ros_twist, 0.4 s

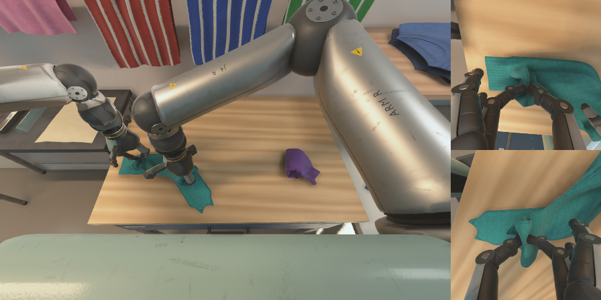R 360 136 858, 3 2 -100, 78 62 3, 1, tips 0 -12 143, 23 78 145, 0 6 143, -23 78 145. L 430 317 853, -1 0 -100, 5 -100 0, 0, tips 0 11 144, 23 -77 146, 0 -6 144, -23 -77 145. Base. Head 0 57. Camera 124 3 1389, 54 0 -84, 0 -100 0

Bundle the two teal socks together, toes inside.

right_twist: {linear: {x: -0.011, y: -0.008, z: -0.038}, angular: {x: 0.01, y: -0.02, z: 0.00}}
right_gripper: {position: 0.001}
right_thumb: {thumb_x: 0.000, thumb_y: 0.000, thumb_z: 0.000}
right_index: {index_x: 0.000, index_y: 0.000, index_z: 0.000}
right_middle: {middle_x: 0.000, middle_y: 0.000, middle_z: 0.000}
right_ring: {ring_x: 0.000, ring_y: 0.000, ring_z: 0.000}
left_twist: {linear: {x: -0.001, y: -0.010, z: -0.047}, angular: {x: 0.00, y: 0.00, z: 0.00}}
left_gripper: {position: 0.000}
left_thumb: {thumb_x: 0.000, thumb_y: 0.000, thumb_z: 0.000}
left_index: {index_x: 0.000, index_y: 0.000, index_z: 0.000}
left_middle: {middle_x: 0.000, middle_y: 0.000, middle_z: 0.000}
left_ring: {ring_x: 0.000, ring_y: 0.000, ring_z: 0.000}
cmd_vel: {linear: {x: 0.000, y: 0.000}, angular: {z: 0.000}}
head: {pan: 0.00, tilt: 0.00}
